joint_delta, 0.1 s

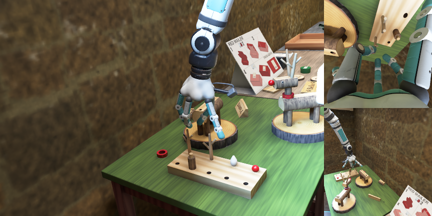R joints -16 32 124 0 10 -39, 523 129 153, 23 6 -97, 55 81 18, 25, tips 0 -20 146, 111 -37 131, 12 16 147, -12 16 147, -113 -37 129. Torso joints 804. Base. Camera 33 832 544, 61 -70 -36, -78 -61 -13

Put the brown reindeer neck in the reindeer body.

R463527465504552447499t500501499i502499498m500500500r500500500l500500500
